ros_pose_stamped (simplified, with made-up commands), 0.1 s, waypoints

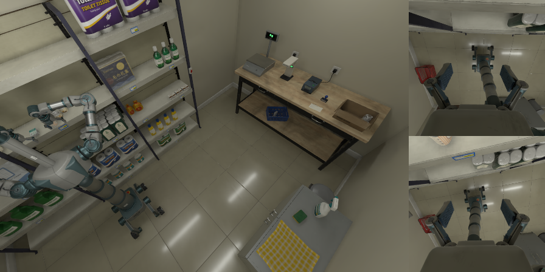R 404 -106 1409, 26 -4 -96, -15 -99 0, 96. L 405 135 1374, 18 -1 -98, -2 -100 0, 96. Base. Camera -1050 -458 2365, 46 -34 -82, -68 -73 -8
right_pose: {position: {x: 0.4037, y: -0.1061, z: 1.4095}, orientation: {x: 0.988, y: -0.076, z: 0.133, w: 0.010}}
right_gripper: {position: 0.0957}
left_pose: {position: {x: 0.4054, y: 0.1348, z: 1.3739}, orientation: {x: 0.996, y: -0.012, z: 0.090, w: 0.004}}
left_gripper: {position: 0.0960}
base: {forward: 0.0000, left: 0.0000, turn_left: 0.000}

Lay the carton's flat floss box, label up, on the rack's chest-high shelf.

finished: true
